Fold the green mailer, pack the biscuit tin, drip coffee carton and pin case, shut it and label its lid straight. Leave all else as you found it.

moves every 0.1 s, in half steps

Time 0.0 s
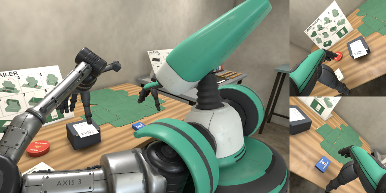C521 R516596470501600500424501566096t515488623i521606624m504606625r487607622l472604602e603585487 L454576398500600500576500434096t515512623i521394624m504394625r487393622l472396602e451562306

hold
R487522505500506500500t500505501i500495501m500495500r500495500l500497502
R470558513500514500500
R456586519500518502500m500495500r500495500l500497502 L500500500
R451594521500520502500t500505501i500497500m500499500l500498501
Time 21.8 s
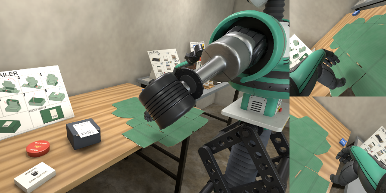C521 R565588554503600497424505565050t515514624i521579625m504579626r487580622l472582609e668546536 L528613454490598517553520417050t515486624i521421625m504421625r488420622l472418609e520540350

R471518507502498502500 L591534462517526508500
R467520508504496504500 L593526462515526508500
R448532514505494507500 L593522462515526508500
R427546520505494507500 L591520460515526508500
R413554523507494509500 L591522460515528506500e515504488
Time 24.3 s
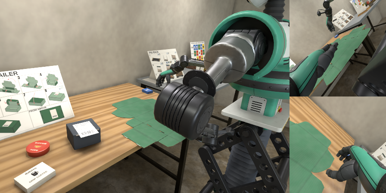C521 R543603560496600503420495560052t531521625i522591625m504585627r487582622l472582609e649556533 L561622440492591540520541411030t555396575i526357597m504346602r482356597l460377586e528541342

Rt539566461i505551474m500558484r496550486l491528487
Rt502568453i503532480m500548480r496550478l489535479
Rt485546468m500524485r497532480l493525484 Lm500499498
Rt489519486i501505494m500512490r499510492l497511491
Rt496505496i500495503m500503497r500499500l499504495
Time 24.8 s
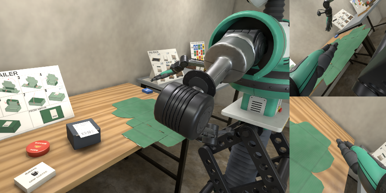C521 R543603560496600503420495560027t559602575i526639601m504649607r483641601l462619590e649556533 L561622440492591540520541411028t555396575i526357597m504349605r482355597l460377586e528541342

Rt502498501i498473512m500483509r501488508l499499500
Rt502497503i497453510m501455514r502468512l502484508
Rt504495504i497454501m501442505r503451506l505463510
Rt504495503i499467492m501455495r503453497l507456502
Rm500477493r502471493l505466494
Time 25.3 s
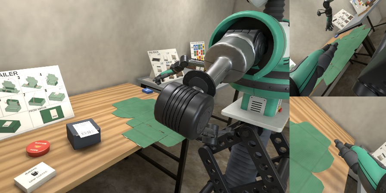C521 R543603560496600503420495560000t563598579i523587608m505592615r486591611l466585598e649556533 L561622440492591540520541411028t555396575i526357597m504349606r482355597l460377586e528541342

Rm500492496r501489496
Rt501499501r500495498
Rt506492504
Rt503489507
Rt506487506
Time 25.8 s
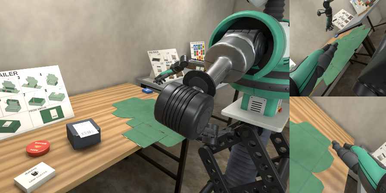C521 R543603560496600503420495560000t567588584i523581604m505584611r487578606l469569591e649556533 L561622440492591540520541411028t555396575i526357597m504349606r482355597l460377586e528541342

Rt521472508
Rt528462506
Rt525460505
Rt515455502
Rt504456503
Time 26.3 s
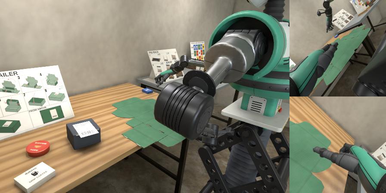C521 R543603560496600503420495560025t597543592i523581604m505584611r487578606l469569591e649556533 L561622440492591540520541411028t555396575i526357597m504349606r482355597l460377586e528541342

Rt498456502
Rt494458497
Rt494461491
hold
hold
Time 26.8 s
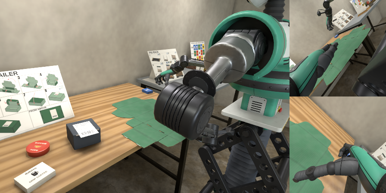C521 R543603560496600503420495560087t593480588i523581604m505584611r487578606l468569591e649556533 L561622440492591540520541411028t555396575i526357597m504349606r482355597l460377586e528541342

L496520504502514500500
L491542507502530500500
L487552509504540500500
R494502503 L487552509504540500500
R465516524495504506500 L487554507502540500500
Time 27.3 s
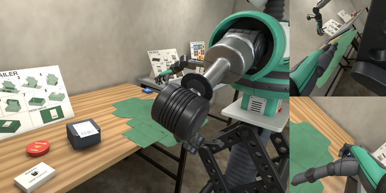C521 R542603561496600503420495560092t592476586i523581604m505584611r487578606l468569591e648557533 L559633442503590543495543410028t555396575i526357597m504349606r482355597l460377586e526543344

R435530547491508509500 L487554507502538500500
R417538559489508511500 L489552505500530500500
R415542559491508511500 L494548503500520498500
R428550549493508511500 L498540502
R448560537495506510500 L500534500
